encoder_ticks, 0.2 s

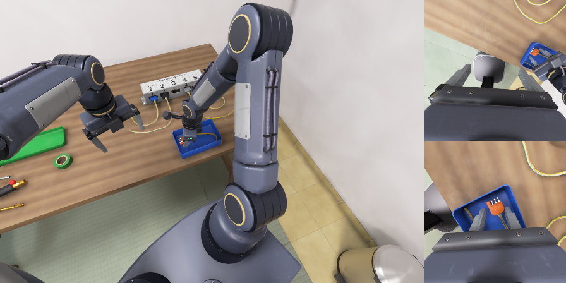R joints 13 33 -1 117 -25 17 -47, 440 -254 849, 21 15 -97, 80 -60 8, 43. L joints -43 41 -6 80 -12 72 43, 443 -54 1053, 0 0 -100, 0 -100 0, 110. Torso joints 527. Base. Head -40 57. Camera 26 -46 1530, 41 -35 -84, -65 -76 0
2199,2423,2033,3377,1760,2240,1517,43,1563,2514,1979,2958,1907,2869,2534,110,527,0,0,2048,1591,2699

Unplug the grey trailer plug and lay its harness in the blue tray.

2199,2422,2033,3377,1761,2240,1517,43,1563,2514,1979,2957,1907,2869,2534,110,527,0,0,2048,1590,2699
